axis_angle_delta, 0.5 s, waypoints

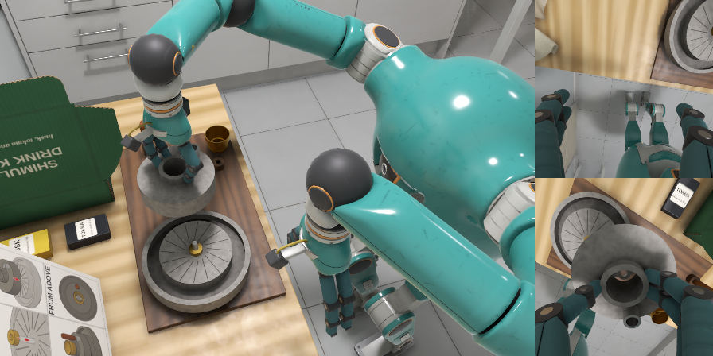R 571 -124 217, -1 0 -100, 45 -89 0, 48, tips 0 -33 145, 12 32 147, -12 32 147. L 449 181 235, 0 0 -100, 0 -100 0, 126, tips 0 75 145, 12 -74 147, -12 -74 147. Base. Camera 667 445 877, -28 -57 -77, -91 40 4

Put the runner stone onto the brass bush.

right position: 0.2 6.7 -0.2; rotation: 0.00 0.01 1.00 32.6; gripper: 3.3; thumb: 0.0 3.6 -1.5; index: 0.0 -2.9 -1.0; middle: 0.0 -3.0 -0.9
left position: -0.1 0.0 0.0; rotation: -0.57 -0.82 -0.03 0.1
base: 0.0 0.0 0.0
